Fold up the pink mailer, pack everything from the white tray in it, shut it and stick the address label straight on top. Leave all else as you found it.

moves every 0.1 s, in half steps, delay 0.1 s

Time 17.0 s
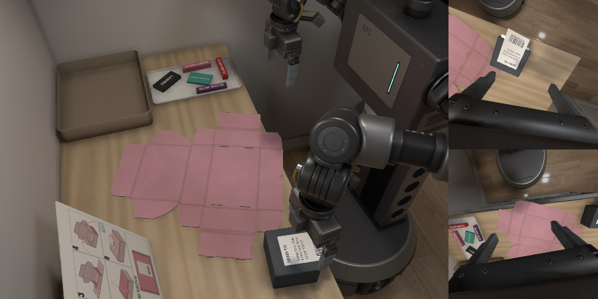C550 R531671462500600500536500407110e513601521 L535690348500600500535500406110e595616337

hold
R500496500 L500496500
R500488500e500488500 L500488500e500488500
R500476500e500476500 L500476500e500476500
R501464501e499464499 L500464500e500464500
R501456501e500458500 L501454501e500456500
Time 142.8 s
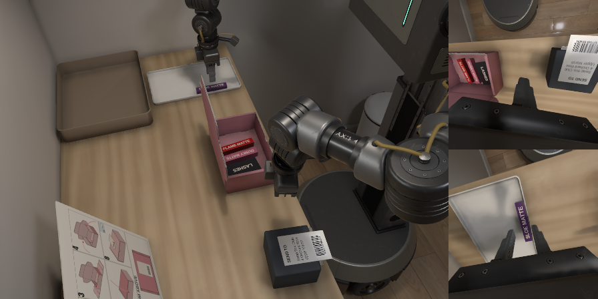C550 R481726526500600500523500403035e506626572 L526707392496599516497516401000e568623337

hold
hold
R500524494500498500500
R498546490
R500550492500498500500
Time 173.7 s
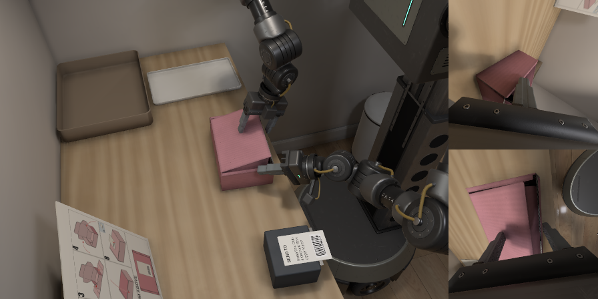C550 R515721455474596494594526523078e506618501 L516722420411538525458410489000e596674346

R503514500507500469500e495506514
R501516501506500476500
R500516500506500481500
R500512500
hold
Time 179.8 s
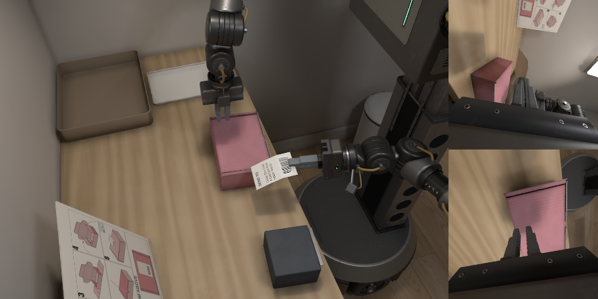C550 R492708456500600500599500517013e503608509 L533706414401516502484401498000e627690358

L447498595e449546594
L448502596500500497500e449540597
L449506592e452532594
L456512587e458524588
L465516577e467516575
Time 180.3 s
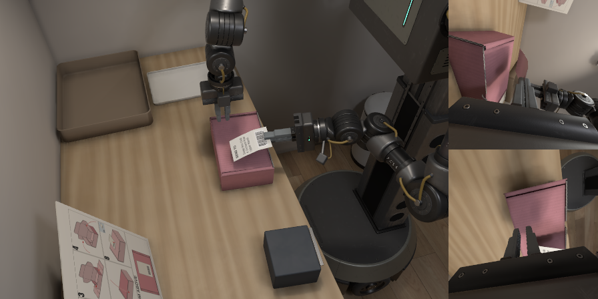C550 R492708457500600500599500517013e503608509 L519707438401517502483401498000e614702383

L477514555
L487508532
L495504512
hold
L500500500
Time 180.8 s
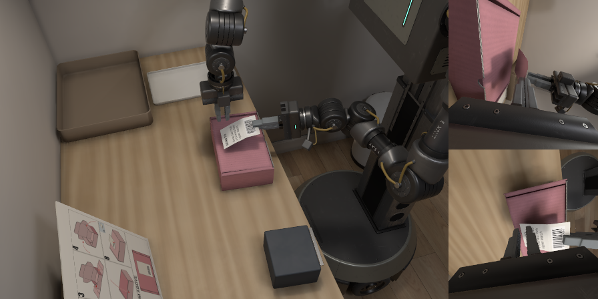C550 R492708457500600500599500517013e503608509 L513710451401517502483402498000e609704395

hold
hold
R510524466500502500500 L503524500
R518546435500504500500 L504546498
R517560443 L503550497
R507554474501502501500 L501534496
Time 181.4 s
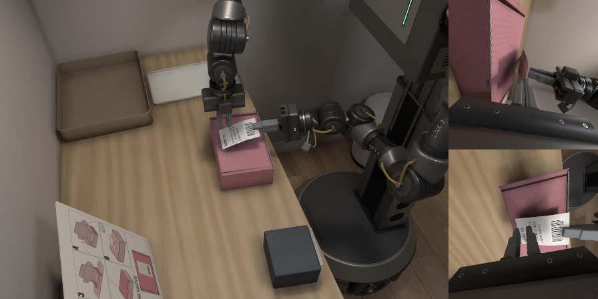C550 R494713451500600500599500516013e506613502 L513714451402517502483402498000e610704395

R501544499 L501520501
R500532506
R500526503
R500524497 L500498500500500500514
R500516497
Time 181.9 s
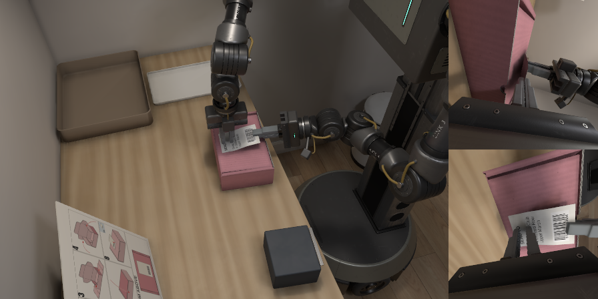C550 R495723448500600500599500515013e508621497 L514719451402517502483402498000e610704395

hold
L499502499
hold
hold
L504500498
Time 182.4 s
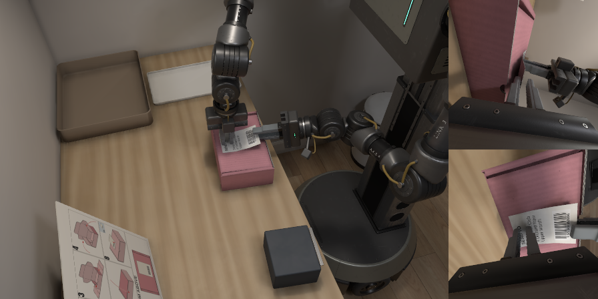C550 R495724448499600500599501515013e508622497 L514719451401517502483401498014e610704395

L528498499
L555494493501500499505e536502487
L561486469e541498464
R501510499 L551480441500500500512e540490441
R506494500 L540476420e536480422
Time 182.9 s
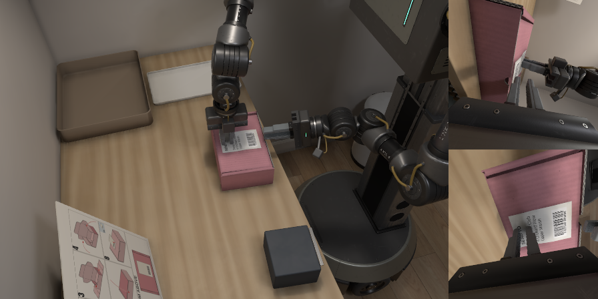C550 R495724448499600500599501515013e508622497 L523717449402518503482402497014e616704392

R516478501 L534472409500500500521e533472411
R536478505 L529472405501500499500e530464408
R554492509 L527472405501500496534e525456407
R547518508 L521472403501500490500e518448403
R524532503 L512472400501498487523e511440402
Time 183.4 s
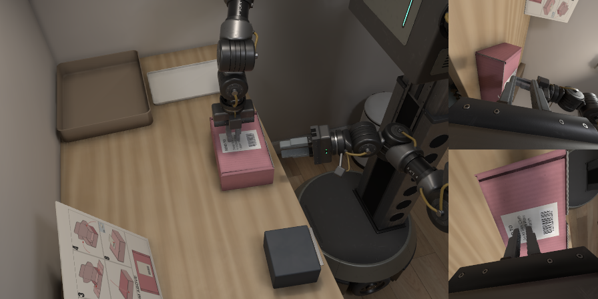C550 R501721448500600500599500515013e507619500 L532711426402520503480402497037e625697369

R504528501 L508476399502498486500e507430401
R500508500 L507478406502500486500
R504492501 L506488440
R513476504 L500494476501500496500
R534476507e495480506
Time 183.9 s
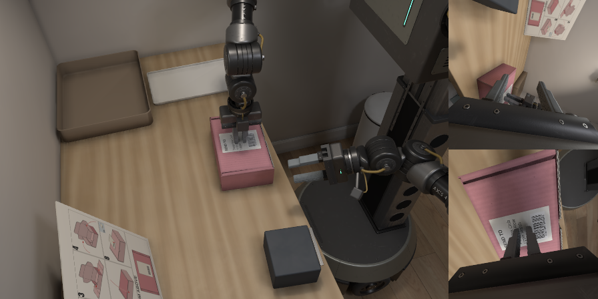C550 R504724449499600500599500515013e507621500 L535705403405530503470405496060e627680346

R554492509e499488501
R547518508 L501500501
R524532503
R507528501
hold
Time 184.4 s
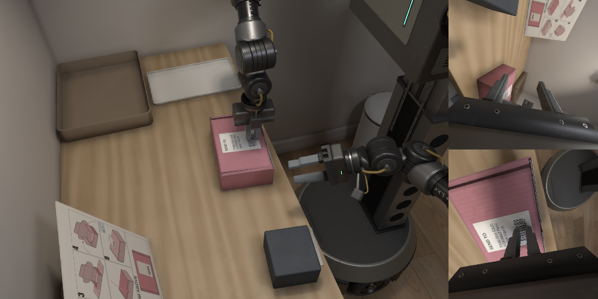C550 R513724450500600500599500515013e507621500 L535705403405531503469405495060e627680346

hold
hold
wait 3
L496502499
hold
hold
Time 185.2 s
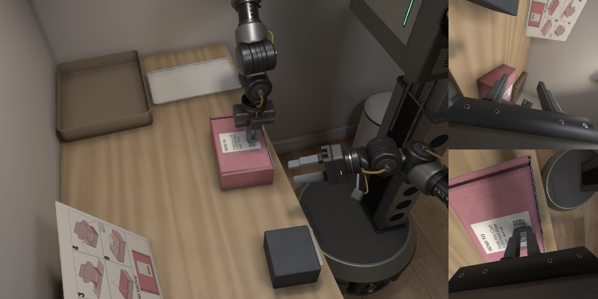C550 R513725450499600500599501515013e507621500 L535705403405531503469405495060e627680346

hold
R497470506500502497519
R494430516500504497538
R485410538500506500500
R482416562500506500540
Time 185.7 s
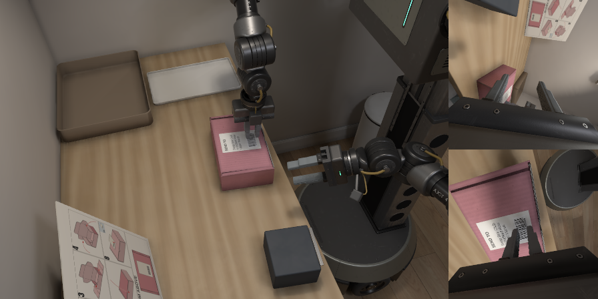C550 R513718451500600500599500513024e506617503 L534705403405531503469405495060e627680346

R477422573500506500532e478434578
R474424576500506500537e484432580
R474424573501506499500
R479430568501506499500
R487452545
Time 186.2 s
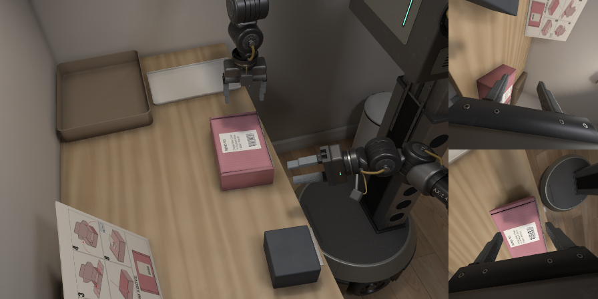C550 R507698469500600500600500508090e501600522 L534705403405531503469405495060e627680346

hold
hold
hold
R499500499
hold
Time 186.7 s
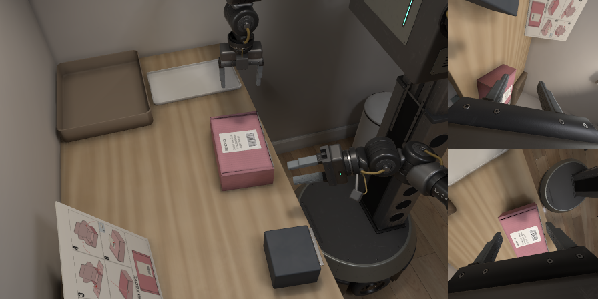C550 R505692474500600500600500507090e500596529 L534705403405531503469405495060e627680346

hold
R500500503
R499500501
hold
hold
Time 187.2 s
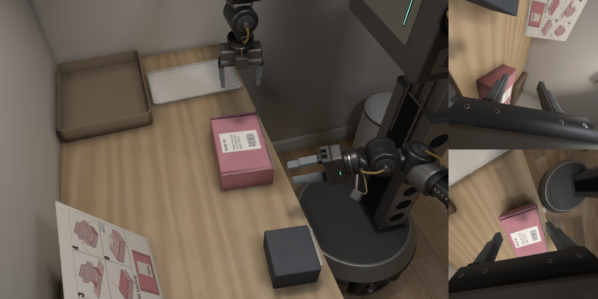C550 R505692474500600500600500507090e500596529 L534705403405531503469405495060e627680346

hold
hold
hold
hold
hold
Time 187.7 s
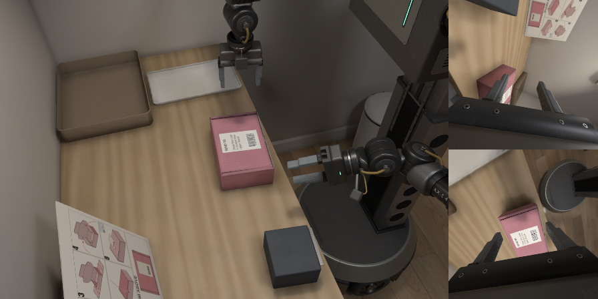C550 R505692474500600500600500507090e500596529 L534705403405531503469405495060e627680346

hold
hold
hold
hold
hold
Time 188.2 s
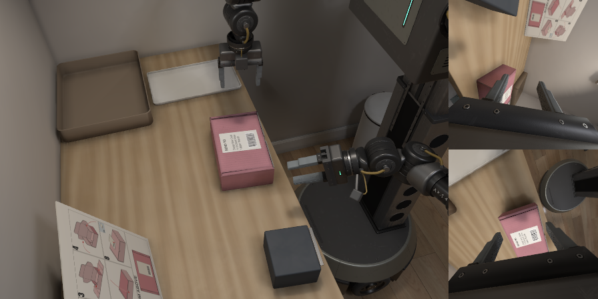C550 R505692474500600500600500507090e500596529 L534705403405531503469405495060e627680346

done
